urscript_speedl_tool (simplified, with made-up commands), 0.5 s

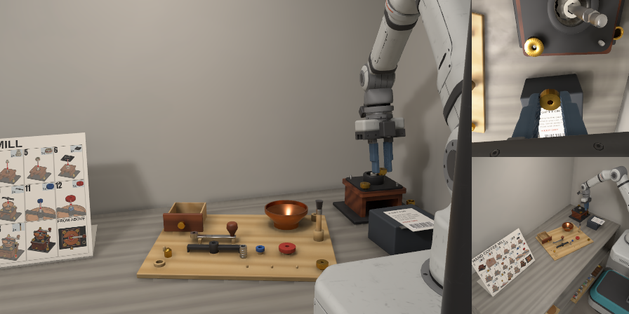R 353 331 1098, 4 98 -20, 97 1 23, 23. Base. Camera 488, -1 26 97, 100 3 0

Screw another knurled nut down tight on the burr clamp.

speedl(in_tool([0.080, 0.135, 0.015, -0.10, 0.01, -0.40]), a=5)
rq_move(221)
set_base([0.000, 0.000, 0.000])
